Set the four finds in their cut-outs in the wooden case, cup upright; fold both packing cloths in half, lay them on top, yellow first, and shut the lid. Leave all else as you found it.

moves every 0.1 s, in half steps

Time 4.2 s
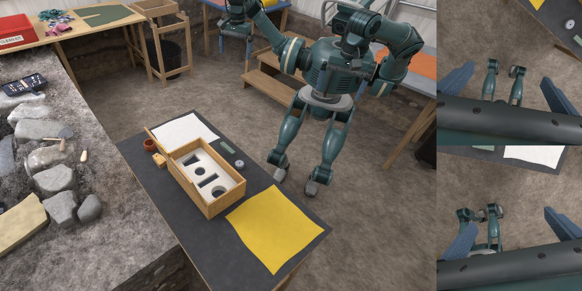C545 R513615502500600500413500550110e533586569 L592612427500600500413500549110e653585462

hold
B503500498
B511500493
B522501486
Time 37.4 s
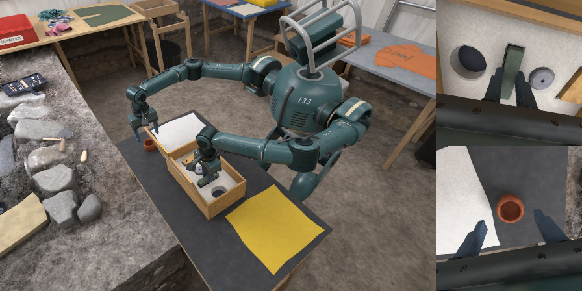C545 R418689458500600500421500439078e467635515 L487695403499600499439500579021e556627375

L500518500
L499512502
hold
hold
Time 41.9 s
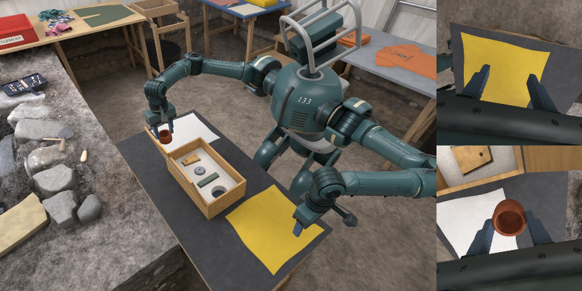C545 R444672441500600501420500439052e468629512 L561674342500600500419500441062e637623350

R582482437e504484462
R582488434e506484454
R578496432e508488450
R577504430e510496442 L500500500
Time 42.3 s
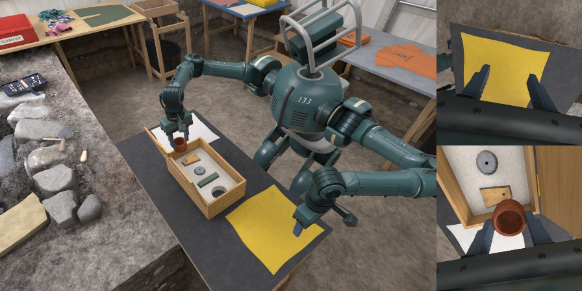C545 R461670427500600501420500439052e469626503 L561674342500600500419500441062e637623350

R575508429e513498437
R575514429e516498434
R573518430
R573524430
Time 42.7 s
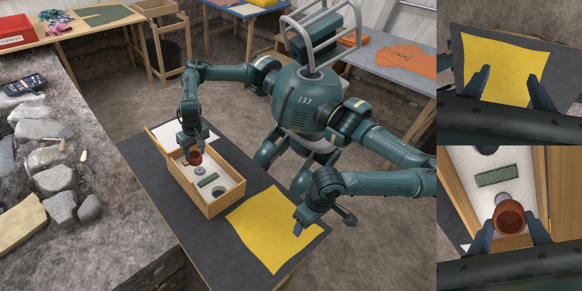C545 R477673412500600501420500439052e472625488 L561674342500600500419499441062e636623350

R571526429
R569528428497498501500
R566530429e536510431
R565532432e541508429
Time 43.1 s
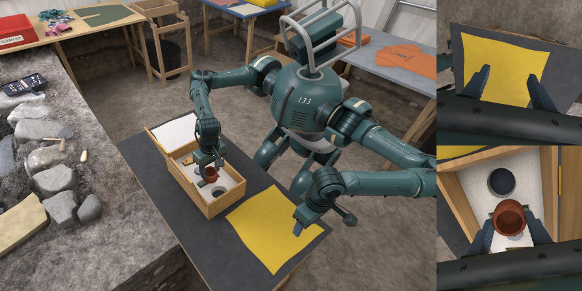C545 R492680396500600500421500439052e479628473 L561674342500600500419500441062e636623350

R552526444500500500500
R537520459
R520510479
hold
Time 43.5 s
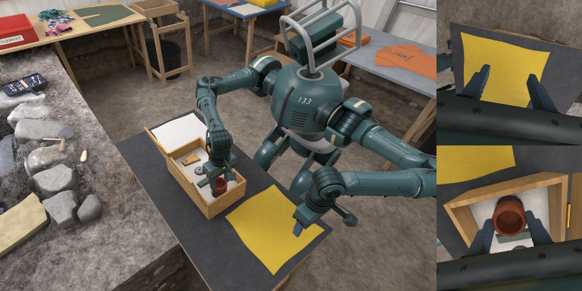C545 R499683389500600500421500439052e485630463 L561674342500600500419499441062e636623350

hold
hold
hold
hold
R497516501
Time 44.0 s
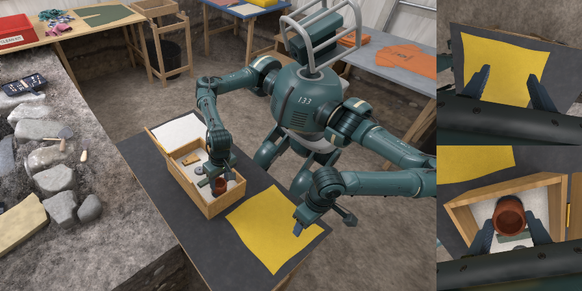C545 R499683389500600500421500439052e485630463 L561674342500600500419499441062e637623350

R497534501498500499500
R499538502
R502530501
R500524500
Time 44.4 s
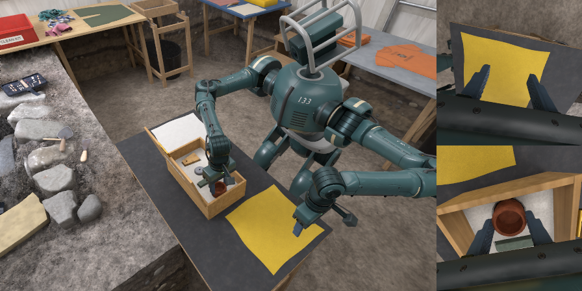C545 R498691389500600499421500439052e484634464 L561674342500600500419499441062e637623350

R500526500
R500526500
R500524500
R500514500
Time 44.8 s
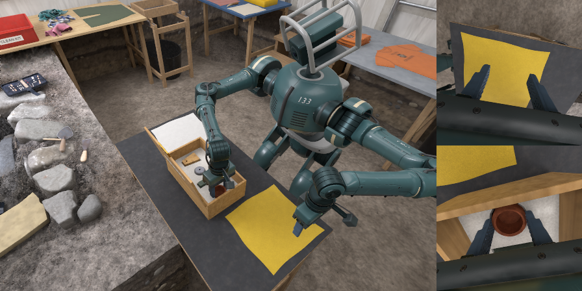C545 R498696389500600499421500439052e484637464 L561674342500600500419499441062e637623350

R500506500
hold
hold
R500504500500500500513
hold
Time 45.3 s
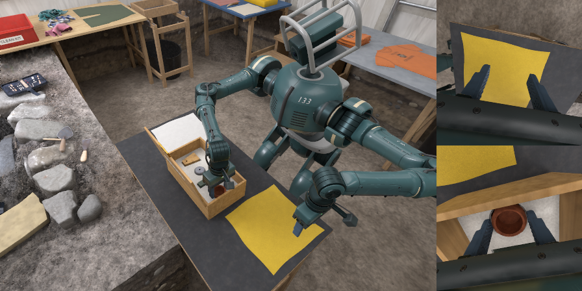C545 R498696389500600499421500439062e484637464 L561674342500600500419499441062e637623350

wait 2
R502502501
hold
R504488502
R505462503e501472503
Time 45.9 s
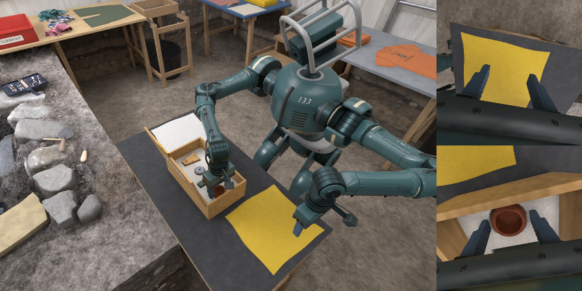C545 R498695389500600499421500439065e484637464 L561674342500600500419500441062e637623350

R514436503500502500497
R535422507
R559426504502502501500
R580440494502502501500
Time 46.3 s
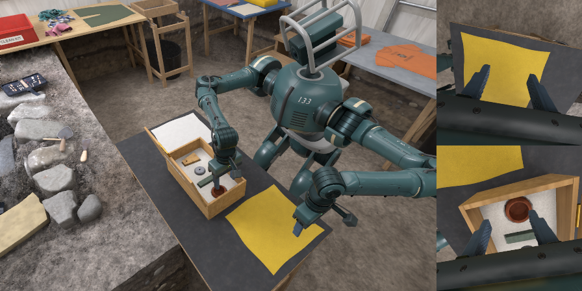C545 R505681390500600499420500440062e486628463 L561674342500600500419500441062e636623350

R593460485
R597474478500502500500e546478459
R589482476e548482460
R570488478500502500500e543492466
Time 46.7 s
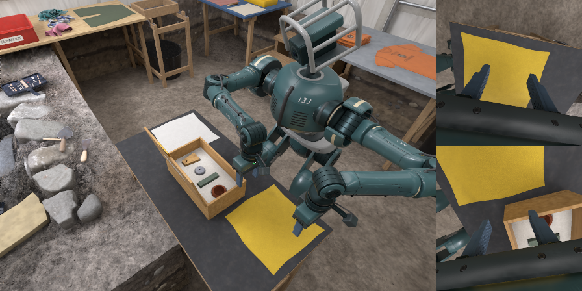C545 R525674386499600500419499441062e495624455 L561674342500600500419499441062e636622350

R543496486e530494477
Re511498492
R503500499
hold
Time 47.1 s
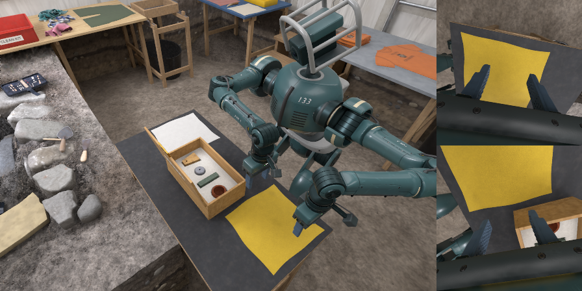C545 R531673384500600500419500441062e499623452 L561674342500600500419500441062e636623350

hold
R500526500 L502526501
R502554501 L503554499
R502580501 L504580497
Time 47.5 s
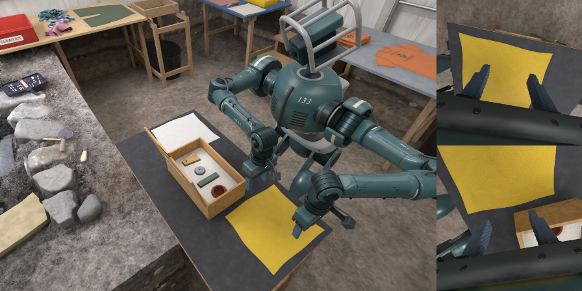C545 R531679384500600500419500441062e498626452 L561679342500600500419500441062e637625350

R502592501 L504592500
R504596502e495544497 L505596503e496520495
R504592502e500538496 L504592500
R502574501 L502574501
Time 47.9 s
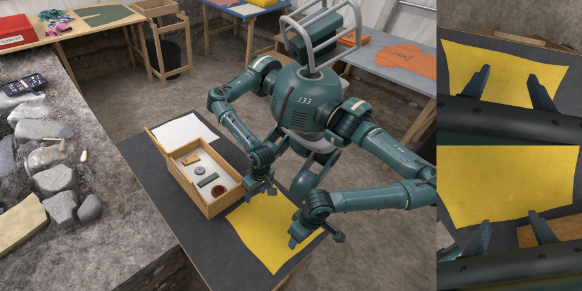C545 R532698385500600500419500441062e497636451 L563699342500600499419500441062e637630349

R500554500 L500554500
R500536500 L500536500500500500500
R500528500 L500528500
R500516500 L500516500
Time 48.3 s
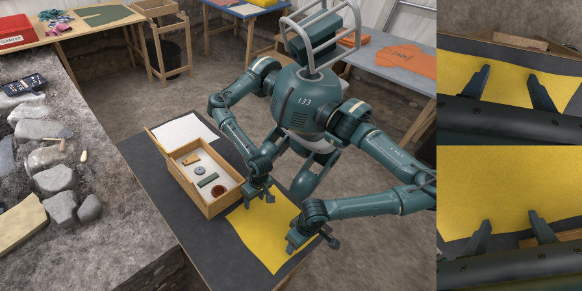C545 R532707385500600500419500441062e497641451 L563708342500600500419500441062e635632348

hold
hold
R497508501500500500490 L501508498501500503460
R496508503500500500490 L502506496501500503490
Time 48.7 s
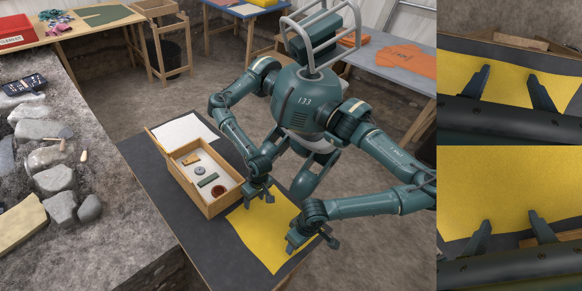C545 R532707385501600500419501441059e497641451 L563708342501600500419500442062e635632348

R496506503499500502490 L502506496499498502490
R497506501501500503490 L502506496499498502460
R497506501502500501490 L502506496499500502460
R496506500500500500490 L500506496499500502460
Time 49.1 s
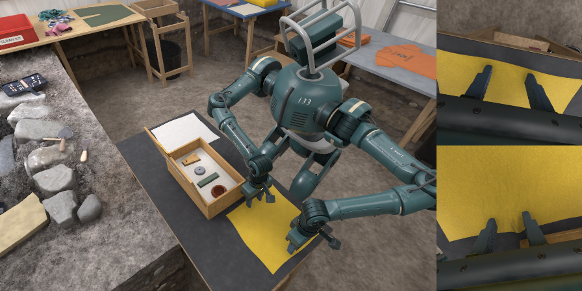C545 R532707385500600500419500441043e497641451 L563708343500600501419501441051e636633348

R496506498500500500490 L497506494499500502490
R496506498499500502490 L497506494499500502490
R496506498499500502490 L497506496499502502490
R496506500500500500490 L497506496497502501490
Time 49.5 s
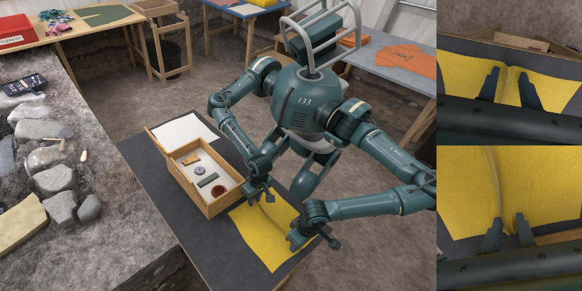C545 R532707385500600500419500441024e497641451 L563708342501600501419501441029e635632348

R496506500502500501490 L497506496499500502490
R496506500502500501492 L497506496499500502490
R496506500499500502493 L498504495499500502490
L498504495499500502491
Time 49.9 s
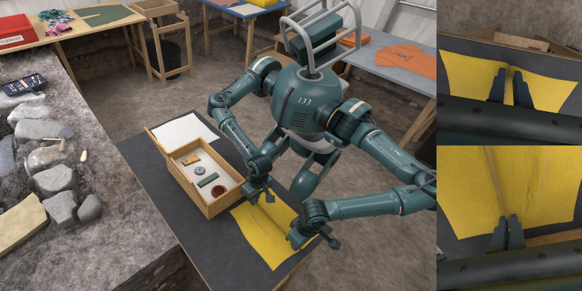C545 R532707385500600500419500441005e497641451 L563708342501600500419501441014e635632348

R496506500500500500495 L499506497499500502495
L499504497
R496496500 L497494496
R496484498 L497482496
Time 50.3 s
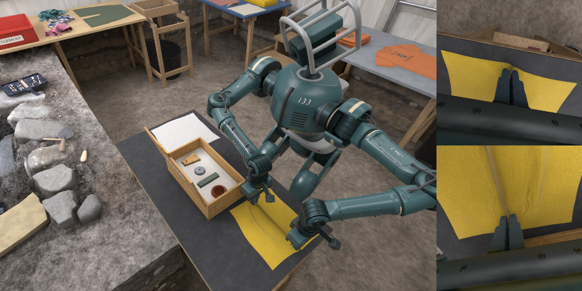C545 R532707385501600500419500441003e496641451 L563708342500600500419500441003e636633348

R498468499 L498468499
R502458501 L501458503
R500460500 L501460503
R501468498 L500468500
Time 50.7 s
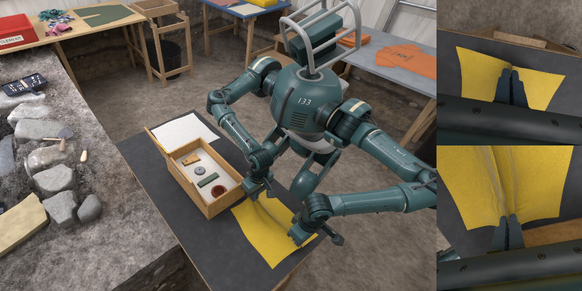C545 R531699385500600500419500441003e496637452 L563700342500600500419500441003e637631349

R501482498 L500482500
hold
hold
R500500500
R500494500 L500496500
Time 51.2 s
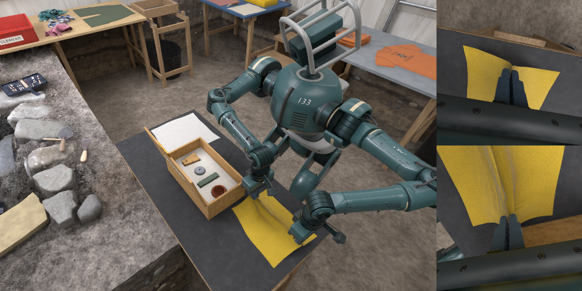C545 R532697385500600500419500441003e496636452 L563697342500600500419500441003e638631349

R500470500e503474499 L500472500
R500440500e504460500 L500442500
R502416501 L502418501
R502406501 L502406501
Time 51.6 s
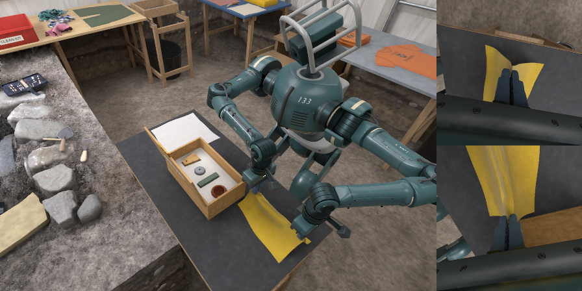C545 R532686385500600500419500441003e497629452 L563687342500600500419500441003e638628349

R500400500 L502398501
R502398501 L502398501
R499398502 L502400501
R493404505e517446507 L494406503
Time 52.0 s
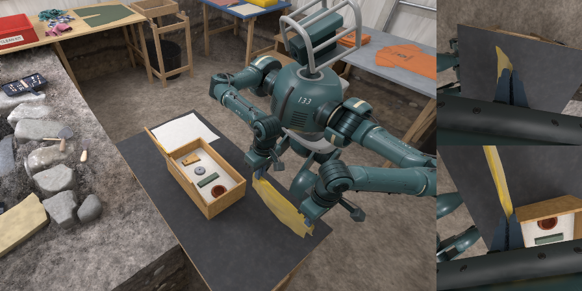C545 R532664385500600500419500441003e500620453 L563665342499600500419500441003e637623350

R467424519499500502500 L467424519498498499500
R437448535498498504500 L436448537497498501500
R412474547498498504500 L413472550496498503500
R403488551497496505500 L403490556497498505500e421460504
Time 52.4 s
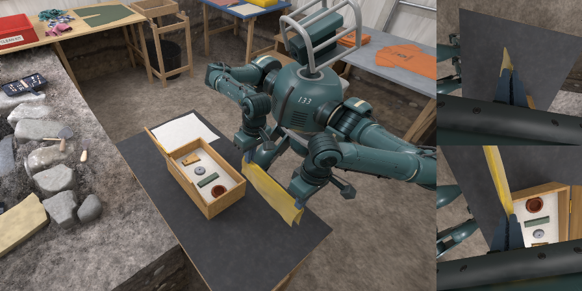C545 R520652391498600499420498440003e494613461 L551652349499600498420498440003e626614350

R402496555497496505500 L402496557497498505500e417462509
R402498559497498505500 L402496557497498505500e412468513
R402500559497500505500 L402498559497498505500e412474517
R403500560497500505500 L403500560497500505500e411476524
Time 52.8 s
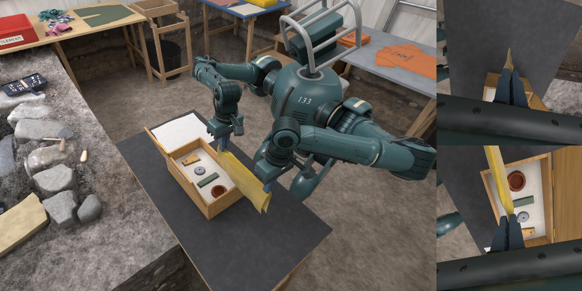C545 R502651402495600496421494439003e481615476 L533652360496600496421494439003e607607353

R405498561497500505500 L405500561496500507500
R404500563495500506500 L405500561496500507500
R405500561495500506500e470508579 L405500561496500507500
R404502558496500507500 L406502559496500507500
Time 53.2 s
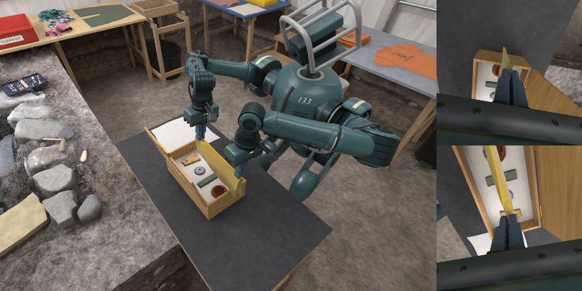C545 R478651417491599492421488440003e473617493 L510652375491599493421489439003e588603360

R407512549496500507500 L407510549495500506500
R410526534495500509500 L408524533494500508500
R422544507494500508500 L420544506494500508500
R440558485494500508500 L441558483494500511500
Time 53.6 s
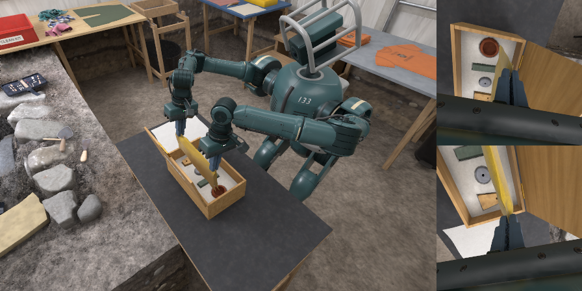C545 R460656424486598489422482440003e470622503 L491657383486598488422482440003e572606369

R469562482496500507500 L467564481496500507500
R494560495e495520506 L492562494e497518492
R516556513500500500500 L516556513500500500500
R532554526502500496500 L533552524504500497500
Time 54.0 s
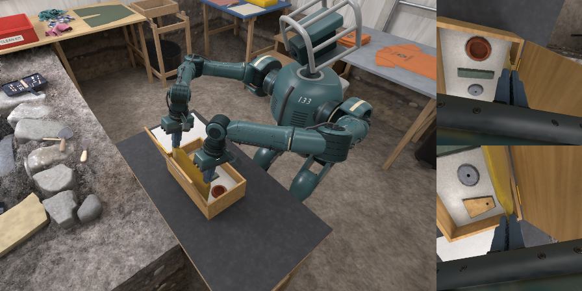C545 R457669423483598487423479440003e469627504 L488670381484598487423479440003e570610368

R542552531503500495500 L542552531
R547550536505500496500 L547552536502500496500
R549550537505500496500 L548550538503500495500
R547550536 L547550536505500496500
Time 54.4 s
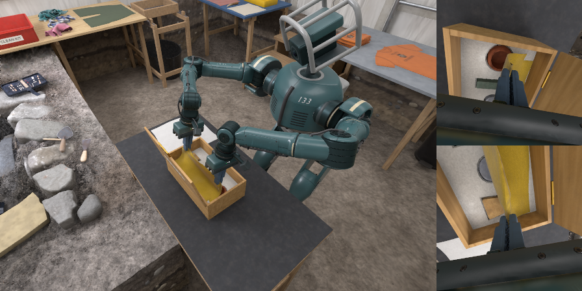C545 R467680430486599490422483440003e468632511 L498681389486598489422482440003e573612364

R543550534502500496500 L543550534505500496500
R538548531503500495500 L538548531
R525540522e500512513 L527540521502500496500
R514534512501500498514e500506509 L515532510501500498515
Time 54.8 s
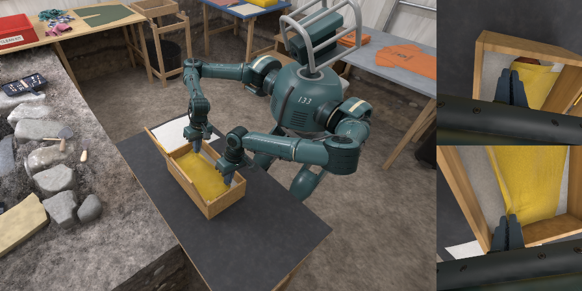C545 R475690437489599491422486440003e467637516 L506691395489599491422486439003e574615362

R507518504 L507520504
hold
hold
hold
hold
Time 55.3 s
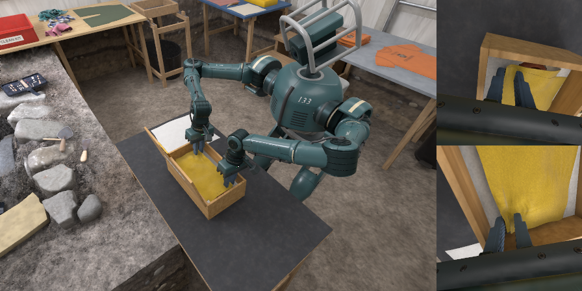C545 R476693437489599491422486440017e467637516 L507694395489599491422486439018e574616362

R500472500 L497472501
R498444504502500501540 L495444504501500498540e507470508
R491428522503500499540 L488432523502502496540
R482430547502500496540 L476438546504502497540
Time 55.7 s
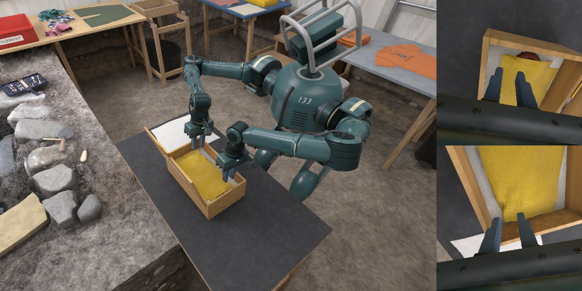C545 R475683439489599492422487439031e468633517 L505684397490599492421487440027e574611364

R470446575504502493500 L465452572505502496536
R464462592506502492500 L460464590504500493500
R459478600506502492500 L459476600505500491500
R458488602506500492500 L461484601506502492500
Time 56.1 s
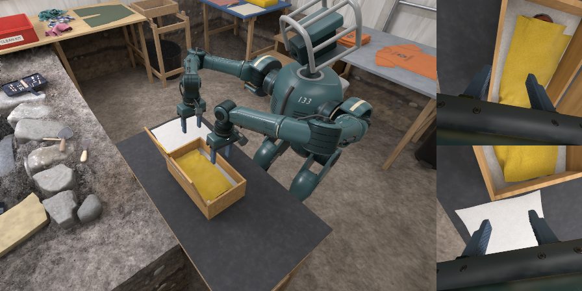C545 R467674457494600496420493440062e471632534 L497676415494600495421493440062e562609376

R456494601506500492500 L462488600506502492500
R456498597505502494500e530506572 L463492598505502494500
R465500581505502496500 L469496581505502496500
R474498559504502497500 L478498559504500497500
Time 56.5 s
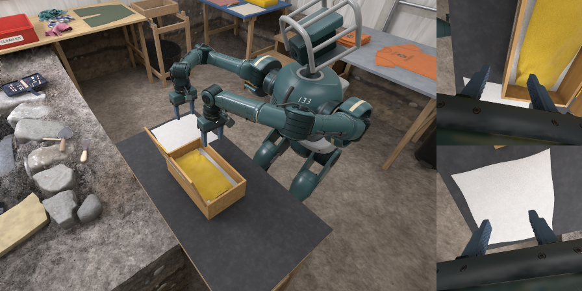C545 R459673477499600499420499440062e477634549 L490674436499600499419499441063e551611391

R486498531 L489500530
R494500511501500498500
hold
hold
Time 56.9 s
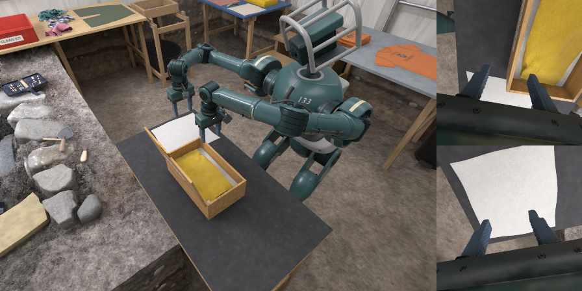C545 R457673481500600500420500441062e478635552 L488674439500600500420500440063e549612395

hold
hold
B500498500
B500493500
B501486499
